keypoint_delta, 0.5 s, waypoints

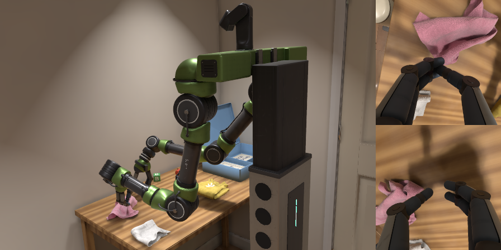R -277 716 1611, -9 100 -1, 81 8 58, 20, tips 0 -18 144, 12 18 146, -12 18 146. L -322 698 1396, -3 98 22, 44 -18 88, 0, tips 0 0 140, 12 2 143, -12 2 144. Base. Camera 782, -1 24 97, 100 5 0

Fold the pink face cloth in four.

R499501495497498502489499498t500501501i500498501m500498501 L482500494504500501503500502t500509504i500494503m500494503
